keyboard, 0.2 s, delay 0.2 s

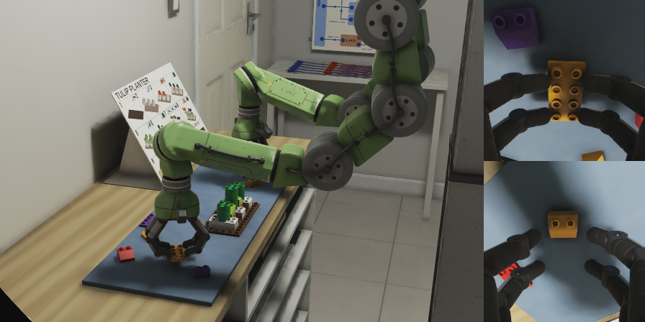R 26 668 1774, 0 100 0, -77 0 -64, 43, tips 18 -29 147, 18 30 147, -18 29 147, -18 -29 146. L -127 689 1310, 0 100 0, -98 0 -19, 26, tips 19 22 130, 18 -20 130, -18 -20 130, -18 21 130. Base. Camera 724, 0 34 94, 100 -1 0

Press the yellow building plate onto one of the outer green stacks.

R> x1 L> x14 thumb 0 1 1 index 0 -1 1 middle 0 -2 1 ring 0 1 1
